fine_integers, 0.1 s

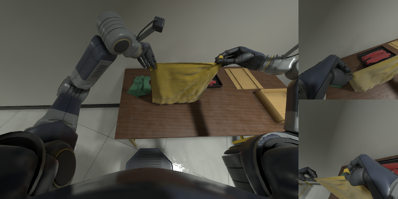R 480 -305 401, 5 93 -36, 100 -4 2, 0, tips 15 45 122, 21 55 125, 4 54 125, -13 50 122, -27 52 109. L 481 -21 376, 1 -44 -90, -100 -2 0, 0, tips 14 -41 125, 22 -51 126, 3 -48 126, -13 -47 122, -28 -49 109. Base. Head 0 57. Camera 103 -2 673, 54 0 -84, 0 -100 0
47988,-30501,40109,-15038,-14576,-10547,0,1492,4453,12236,2061,5500,12543,374,5443,12511,-1279,5020,12192,-2731,5175,10937,48084,-2102,37622,19911,-19461,4666,0,1443,-4057,12494,2180,-5071,12572,323,-4841,12596,-1270,-4729,12177,-2773,-4860,10875,0,0,0,16,9988

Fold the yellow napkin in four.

47962,-30746,39557,-14917,-14717,-10283,0,1645,5119,12026,2046,4894,12277,413,5321,12347,-1275,5038,12183,-2737,5168,10938,48000,-2303,38444,20001,-19718,4337,0,1686,-5671,11907,2036,-4165,12237,405,-4353,12354,-1270,-4722,12178,-2776,-4928,10917,-1,2,1,22,9983
